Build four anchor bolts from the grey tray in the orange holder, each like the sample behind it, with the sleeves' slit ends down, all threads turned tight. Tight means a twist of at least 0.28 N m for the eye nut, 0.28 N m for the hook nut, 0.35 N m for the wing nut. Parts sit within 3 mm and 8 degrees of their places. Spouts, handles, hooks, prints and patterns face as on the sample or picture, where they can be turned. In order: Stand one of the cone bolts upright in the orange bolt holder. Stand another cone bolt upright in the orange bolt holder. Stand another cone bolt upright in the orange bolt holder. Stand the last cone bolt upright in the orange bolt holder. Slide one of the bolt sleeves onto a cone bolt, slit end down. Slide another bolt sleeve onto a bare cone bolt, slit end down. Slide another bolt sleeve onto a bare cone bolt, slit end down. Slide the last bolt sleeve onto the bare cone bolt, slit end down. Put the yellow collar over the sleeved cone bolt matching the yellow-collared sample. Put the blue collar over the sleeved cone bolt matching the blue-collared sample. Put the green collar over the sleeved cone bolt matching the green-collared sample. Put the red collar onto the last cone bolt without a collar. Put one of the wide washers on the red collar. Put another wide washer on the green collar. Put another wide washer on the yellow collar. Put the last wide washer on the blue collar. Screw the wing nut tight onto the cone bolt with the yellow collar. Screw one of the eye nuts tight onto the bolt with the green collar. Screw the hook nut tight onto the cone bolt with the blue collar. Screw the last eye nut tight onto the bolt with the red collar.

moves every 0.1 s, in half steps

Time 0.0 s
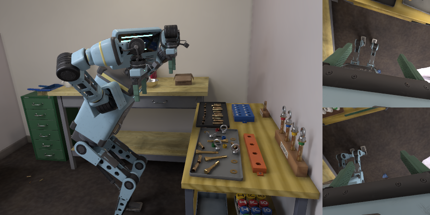C519 R471568503501600499482499402110e396531505 L509557591499600500482500402110e500539659

hold
R500496500 L500496500
R500488500e501500487 L500488500e493484502
R499478502e500496482 L497476500e492472503
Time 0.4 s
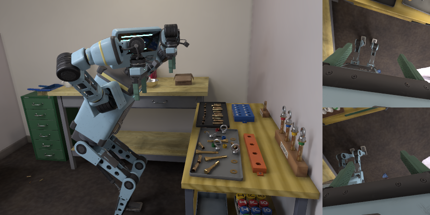C519 R471566503501600499482500402110e396531504 L509555591499600500482500402110e499538659

R497468500e500484482 L497466500e490462502
R498458499e501474487 L499460502e490460499
R500448500e502468491 L500450500e486454495
R500448500498500499500e502466494 L500446500500500497500e484454494
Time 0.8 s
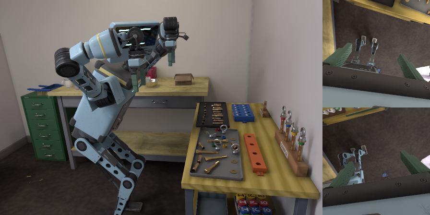C519 R470556503501600499482499402110e397526501 L508545591499600500482500402110e497529658

R500454500e501466496 L500452500e487456497
R500458500e501466496 L500458500e491460498
R500460500e500464497 L500460500e493460499
R500460500e500462497 L500460500e493460499
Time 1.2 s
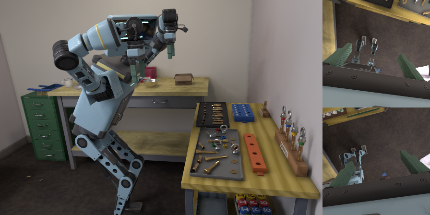C519 R470547503501600499482499402110e397519501 L508536591500600500482500402110e494519658

R499458502e500460497 L500456500e490458499
R499456502501500498500e498460499 L499454502e489456498
R500458500e497460497 L497456500e490458499
R500456500e498458499 L498458499e490458499
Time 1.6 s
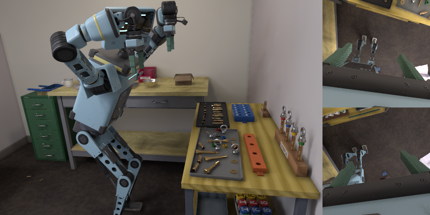C519 R470538503502600499482500402110e397510500 L508526591500600500482500402110e492510657

R498456499e498456499 L500456500e489456498
R498458499e497456500 L499456502e490456499
R499458502e496454499 L499458502498500499500e489456501
R499458502e496454499 L498458499e487456499
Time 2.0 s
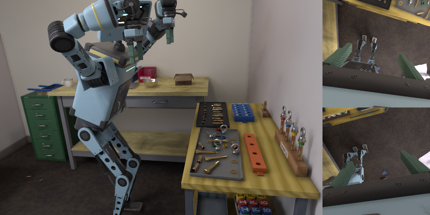C519 R470528503502600499482500402110e396500500 L508517591501600499482499402110e489501657

R500458500e496454499 L500458500e486458495
R500458500e494452500 L500458500e483458495
R500462500e496452502 L502462501e481460494
R501464498e499454502 L503466500e478462491
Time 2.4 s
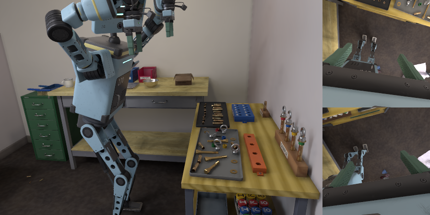C519 R470519503502600499482500402110e395490500 L508508592501600499482499402110e486492656

R503472500e500456500 L503472500e478466491
R506484500e500460500 L504482498502500501500e480470493
R507498498500500503500e505478497 L506496500e488484495
Re508496497
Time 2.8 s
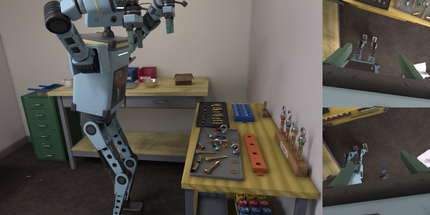C519 R471517503500600499482499402110e396482500 L508505591500600500482500402110e482485654

hold
hold
L494490500
hold
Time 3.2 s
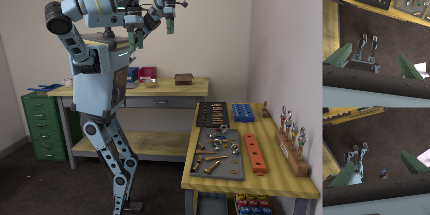C519 R471517503501600499482499402110e397483500 L509505591500600500482500402110e482486654

R500500500 B501498501
B505494505
B510489510
B515483515
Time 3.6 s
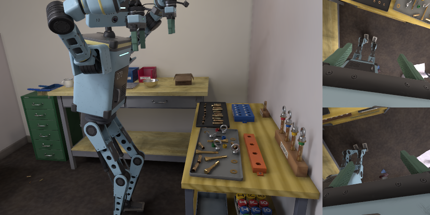C519 R475517501501600499484499401110e400483497 L511505590500600500484500401110e483486653

B519477520
B523473524
B526470527
R501498498 B529468529
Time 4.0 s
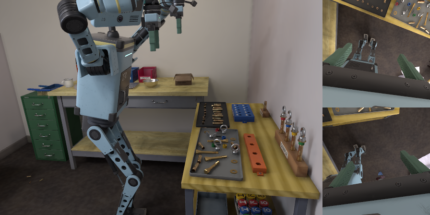C519 R493517492501600499491499400110e416483484 L522505584500600500491500400110e489486645

B530466531
B531465532
B531465531
B530465530
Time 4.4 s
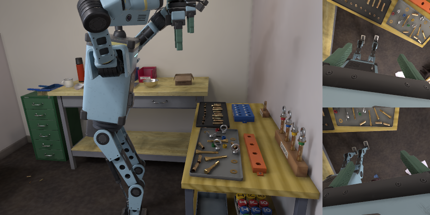C519 R516517484501600499501499400110e440483469 L536505578500600500500500400110e497486636

B528468529
B525471526
B522475523
B518479519
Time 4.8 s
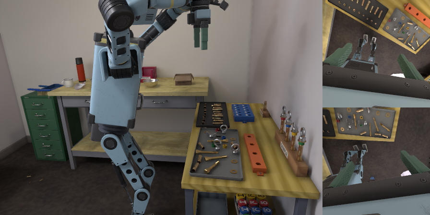C519 R535517478501600500508500400110e461483458 L548505574500600500508500400110e505486629

B514484515
B509489510
B504495504
hold
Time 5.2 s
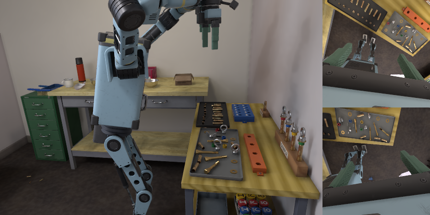C519 R541517477501600500511500401110e470483454 L552505572500600500510500401110e508486626

hold
hold
hold
hold
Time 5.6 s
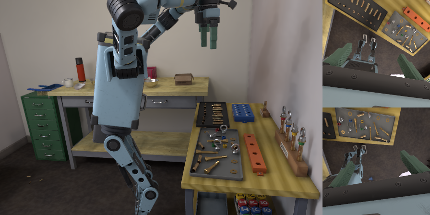C519 R540517477501600500510499401110e470483454 L551505573500600500510500401110e508486626

hold
hold
hold
L500500500
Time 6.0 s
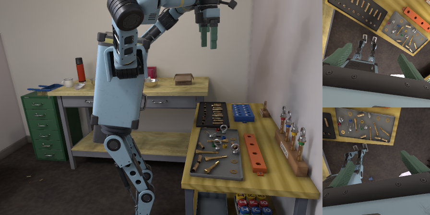C519 R540517477501600500510499401110e470483454 L551505573500600500510500401110e508486626

R500500497500502500500
R498498493501504498500
R494496489503506497500
R491494486504508495500
